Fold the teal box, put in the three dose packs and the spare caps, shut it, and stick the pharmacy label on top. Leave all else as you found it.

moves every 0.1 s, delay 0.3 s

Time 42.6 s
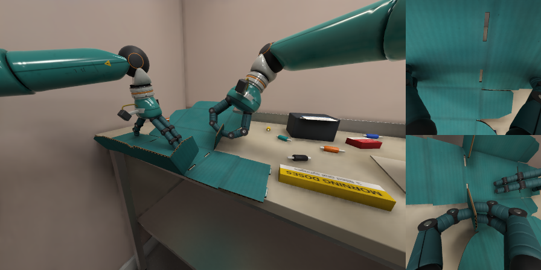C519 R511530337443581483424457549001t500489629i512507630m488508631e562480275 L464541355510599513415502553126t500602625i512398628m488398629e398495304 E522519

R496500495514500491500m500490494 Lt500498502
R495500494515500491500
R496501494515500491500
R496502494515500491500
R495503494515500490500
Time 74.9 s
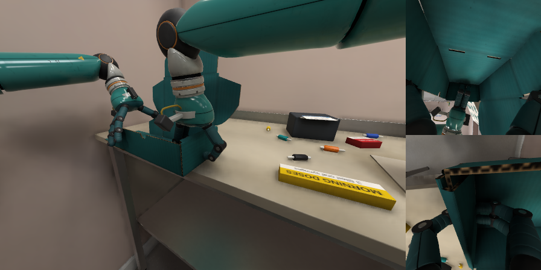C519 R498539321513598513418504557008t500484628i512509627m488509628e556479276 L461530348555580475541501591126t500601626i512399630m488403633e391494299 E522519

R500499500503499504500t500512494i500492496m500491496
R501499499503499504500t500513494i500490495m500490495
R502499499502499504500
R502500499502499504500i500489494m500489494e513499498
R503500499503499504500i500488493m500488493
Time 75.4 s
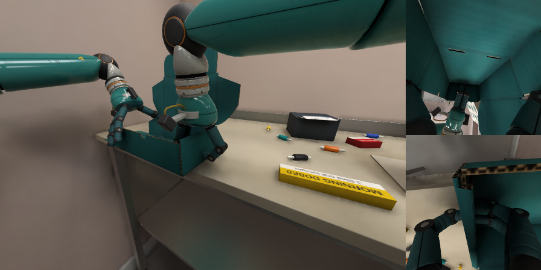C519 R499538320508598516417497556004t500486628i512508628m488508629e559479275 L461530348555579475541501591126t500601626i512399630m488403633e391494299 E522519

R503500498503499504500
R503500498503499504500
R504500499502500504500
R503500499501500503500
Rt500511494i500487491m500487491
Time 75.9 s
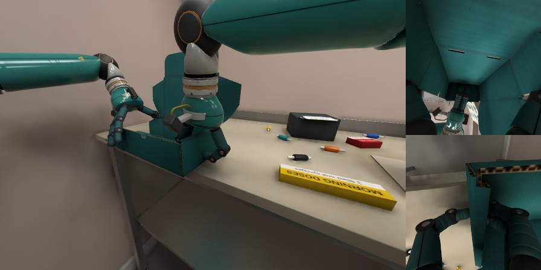C519 R499538320500598521417488554004t500487629i512509629m488509630e566480274 L461530348555579475541501591126t500601626i512399630m488403633e391494299 E522519

hold
R502501500
R502501500500500500500
R502501500497501496500
R501501500494502491500
R501501500493503489500
R501502500493503489500t500511495i500487491m500487491
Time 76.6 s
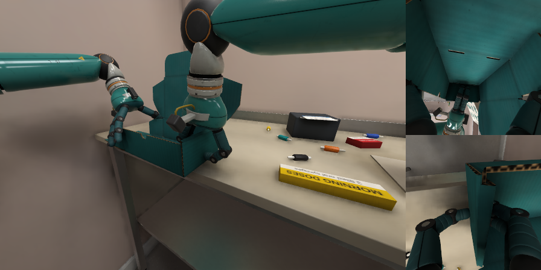C519 R500538320497597523417485553004t500487629i512509630m488509631e569481274 L461531348555580474541501591126t500601626i512399630m488403633e391494299 E522519

R501502500492503489500
R501502499492503489500
R501502499495502493500
R502501500
hold
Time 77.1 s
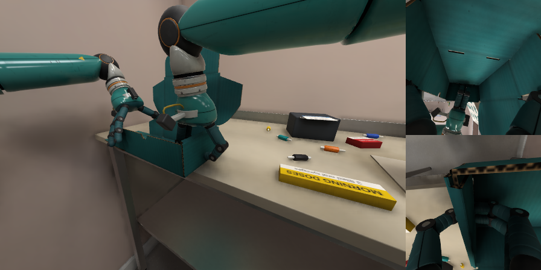C519 R500538319516598510418508557004t500487630i512508629m488508630e555477276 L461531348555580474541501591126t500600626i512399630m488403633e391494299 E522519

R502501500500500499500
Rt500509495i500490494m500490494
R504501499502500502500t500503498i500497498m500497498
R505500499503499506500t500499500i500501500m500501500 Lt500498502i500503502
R505500499504499506500t500498500i500502500m500502500
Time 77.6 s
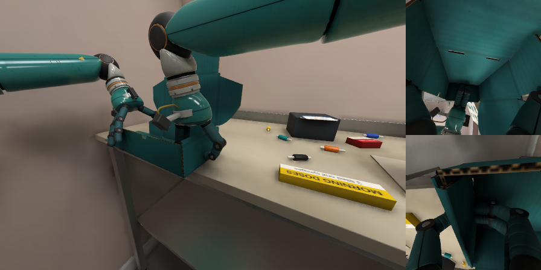C519 R500538319522597506420515558005t500486631i512508629m488508629e551477276 L461531348555580474541501591126t500600627i512399630m488403633e391494299 E522519

R503500500504499505500t500496500i500503500m500503500
R501499500503499505500t500495500i500503500m500503500
R500498500502499504500t500493500i500510501m500510500
R499496501500500503500i500511501m500511500
R498495502499500502500t500497499i500510501m500510500 Lt500497503i500500501
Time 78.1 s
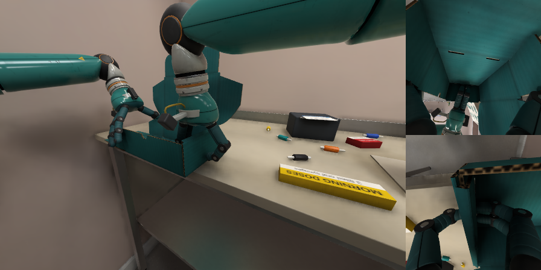C519 R500538319513598513418503557011t500483631i512512629m488512630e558478276 L461531348555580474541501591126t500601626i512401631m488403633e391494299 E522519

R498494503i500507500
R497492502t500500499m500499500 Li500501501
R497489502499500500500i500501500 Li500503502
R497487502498500501500i500498500m500496500
R498487501i500496500 Li500501501
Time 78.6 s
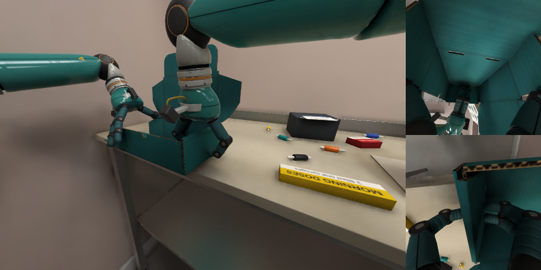C519 R500535320509599513417500556029t500478630i512525631m488524630e560477276 L461531348555579474541502591126t500601626i512399630m488403633e391494299 E522519

R499488501i500496500m500497500
R500492501i500499500m500498499
Rt500504498i500497499m500496498
Rt500508496i500495497m500494497
hold
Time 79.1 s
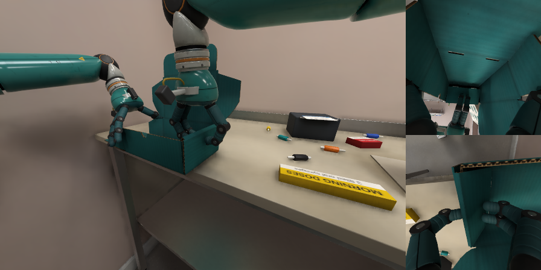C519 R499528320508599511417500556028t500477630i512523631m488521631e559474276 L461531348555579474541502591126t500601626i512400630m488403633e391494299 E522519

Ri500496499m500495499
Rt500503499m500497500
Rt500501500i500500501m500499501
hold
R499497500t500500501i500501501
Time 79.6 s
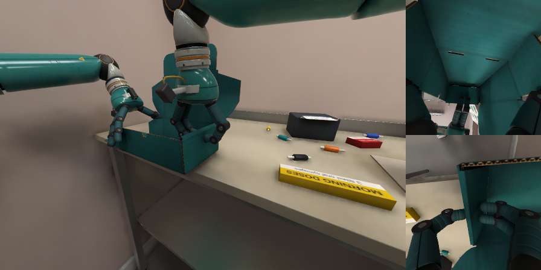C519 R499528320508599512417500556019t500482628i512518628m488517629e559474276 L461531348555579474541502591126t500601626i512399630m488403633e391494299 E522519

R499492500498500498500
R499488501497501496500i500502501m500500501
R498489502497501495500t500500499
R497492503496501494500
R495498504496501494500m500500499
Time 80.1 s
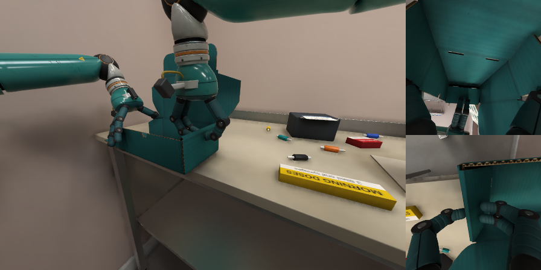C519 R499526320509599511417502556020t500481630i512519630m488517630e558472276 L461531348555579474541502591126t500601626i512400630m488403633e391494299 E522519

R494502504497501495500
R494504504
R494505504t500503499m500501500
R495508503
R497508503
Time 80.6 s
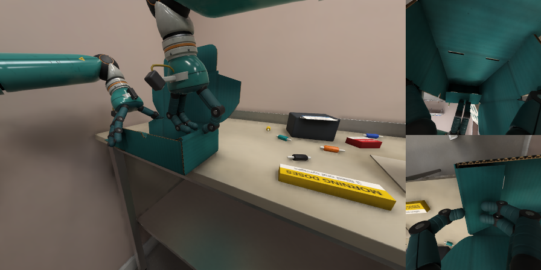C519 R497523321519598504419514557024t500477630i512520630m488517630e548469277 L461531348555579474541502591126t500601626i512400630m488403633e391494299 E522519

hold
hold
hold
hold
hold
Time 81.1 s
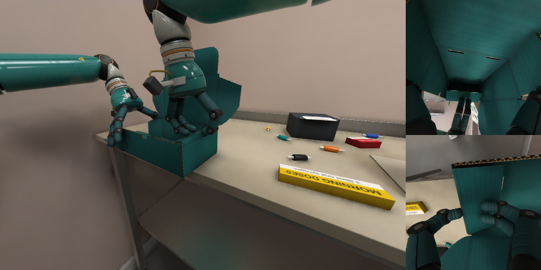C519 R496525322520598503419514558028t500474631i512520630m488518630e546470277 L460531348555579474541501591126t500601626i512400630m488403633e391494299 E522519

R500501500e504497500
R503498498
R506498497501499502500
R507501496502499504500
R505508497504500504500
R502516499505499504500
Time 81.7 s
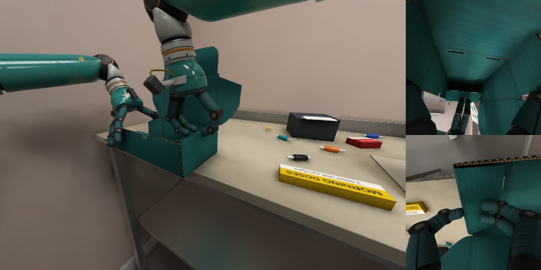C519 R497525321520598504419514557025t500477630i512521630m488518630e547469277 L461531348555579474541502591126t500601626i512400630m488403633e391494299 E522519

R501522500504499503500 Li500502501
R501525500503500501500
R500524500502500500500
R500521500t500498500m500502500
R500513501m500503500 Lt500496503
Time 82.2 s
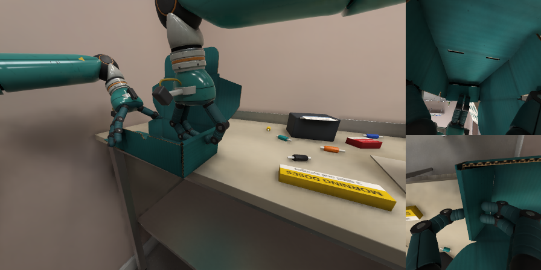C519 R499530320513599511418504557023t500480629i512521630m488518630e556473276 L461531348555579474541501591126t500601626i512400631m488403633e391494299 E522519

R500507501 Li500499500
hold
Li500501501
Rm500499500 Lt500498502i500503502
Ri500500501
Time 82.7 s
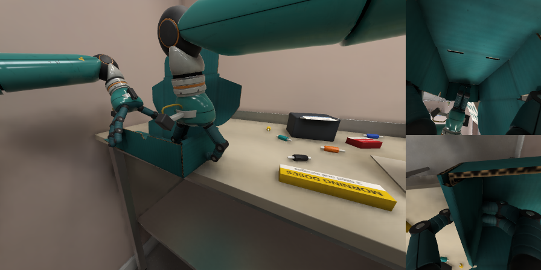C519 R499539320513598512418503557026t500478629i512521630m488521630e556478276 L461531348555579474541501591126t500600627i512400631m488403633e391494299 E522519

Rt500505500m500496500 Li500501501
Rm500496500 Lt500497503
R500501500m500498500
R501501500501500502500t500498500m500499500
R501500499502499504500t500503498i500495498m500496498
R502500499503499504500t500509495i500491496m500491496
R502500499503499504500t500513493i500488494m500488494
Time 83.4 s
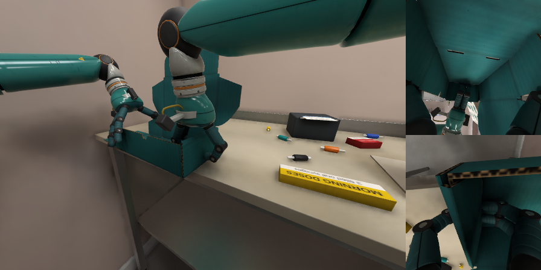C519 R499539320513598512418503557021t500482629i512521631m488519631e557478276 L461531348555579474541501591126t500601626i512400630m488403633e391494299 E522519

R502499499502499504500t500509495m500491496
R501498499503499504500t500509496i500493498m500492497 L500505498
R501499499503499504500t500508497m500493498
R501500499503499505500t500509497i500494499m500492497
R502500499502499504500t500509496i500492497m500490496e513500498
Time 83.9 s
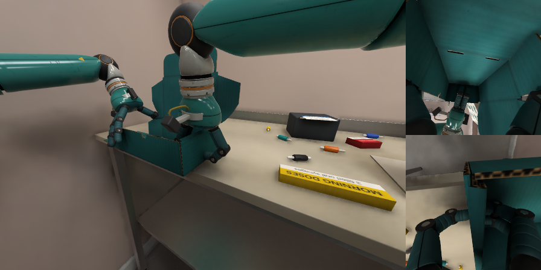C519 R500539320505598517417495555006t500488625i512512627m488512627e563480275 L460531348555579474540502591126t500601626i512400630m488403633e391494299 E522519

R502500499502499504500t500510495i500490496m500489495
Rm500488494
R501500500501500501500i500489495
Rm500487493
R501500500
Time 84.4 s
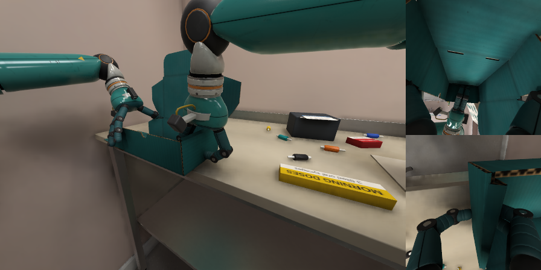C519 R500538319498597522417486553005t500490627i512512629m488512630e569480274 L461530348555579474541502591126t500601626i512400630m488403633e391494299 E522519

hold
R501502500497501498500
R500503501494502496500
R500504501492502495500 Lt500497502
R499505501492501494500
